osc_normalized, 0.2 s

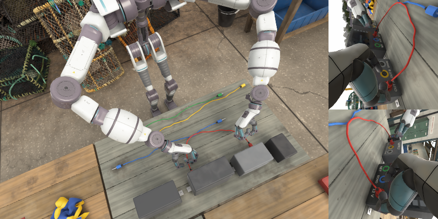R 835 -194 84, 66 -10 -74, 19 98 4, 18, tips 24 31 134, 25 85 136, 9 54 92. L 872 171 85, 68 -4 -74, 2 100 -4, 18, tips 24 -32 134, 25 -85 135, 9 -54 92. Base. Camera 1046 -313 1149, -47 14 -87, 47 87 -12

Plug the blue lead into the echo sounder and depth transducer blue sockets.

[-0.171, -0.119, 0.070, -0.008, -0.002, -0.298, 0.71, 0.000, 0.006, -0.005, 0.000, 0.000, 0.000, 0.000, 0.000, 0.000, -0.160, -0.005, 0.065, 0.000, -0.003, 0.306, 0.71, 0.000, 0.000, 0.000, 0.000, 0.000, 0.000, 0.000, 0.000, 0.000, -0.002, 0.000, 0.000]
